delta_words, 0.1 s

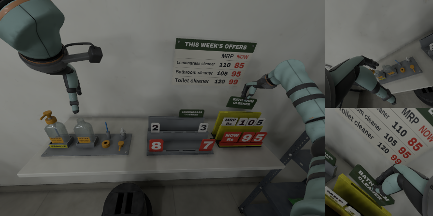R 422 272 560, -11 99 3, -6 -4 100, 0, tips 13 32 104, 17 45 106, 3 45 105. L -214 168 290, 0 100 0, 46 0 -89, 81, tips 13 10 103, 18 -89 104, 3 -90 105. Base. Camera 506, 3 53 85, 100 -6 0

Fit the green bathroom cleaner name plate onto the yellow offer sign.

R right 17 down 8 away 2 tipaway 0 close 1t500511496i500491496m500496498 L right 0 tipaway 0 B500500500
